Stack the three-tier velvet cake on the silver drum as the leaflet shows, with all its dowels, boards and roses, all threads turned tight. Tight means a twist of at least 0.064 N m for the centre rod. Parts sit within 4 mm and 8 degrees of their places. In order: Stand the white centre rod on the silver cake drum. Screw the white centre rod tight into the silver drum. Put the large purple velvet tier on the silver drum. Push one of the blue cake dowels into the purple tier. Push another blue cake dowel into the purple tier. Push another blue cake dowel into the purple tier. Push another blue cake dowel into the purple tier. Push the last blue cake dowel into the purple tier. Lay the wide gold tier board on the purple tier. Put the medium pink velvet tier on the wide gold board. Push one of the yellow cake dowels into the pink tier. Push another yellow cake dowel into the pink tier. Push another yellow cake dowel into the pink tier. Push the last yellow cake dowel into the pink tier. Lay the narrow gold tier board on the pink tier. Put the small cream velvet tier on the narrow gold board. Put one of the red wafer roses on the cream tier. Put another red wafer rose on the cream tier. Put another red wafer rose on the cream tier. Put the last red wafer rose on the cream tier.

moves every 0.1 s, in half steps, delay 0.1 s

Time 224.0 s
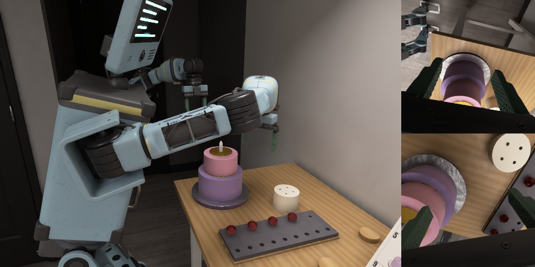C519 R554598490498600499580501440108e522544421 L491581563504599485596501528070e425546609

R566576474500486498500
R564576474500486498500
R562576474500488498500
R554576476500490498500
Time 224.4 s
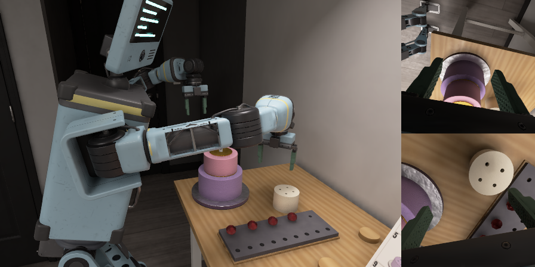C519 R569615484498600499585501448108e524556424 L491581563504599485596501528070e425546609

R543570483500492498500
R525556491500496500500e496530517
R508538498502498500500e498516509
R500518500
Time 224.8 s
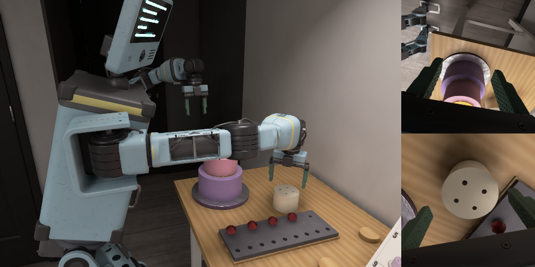C519 R576629481498600499588502452108e523563428 L491581563504599485596501528070e425546609

hold
hold
hold
R500514500
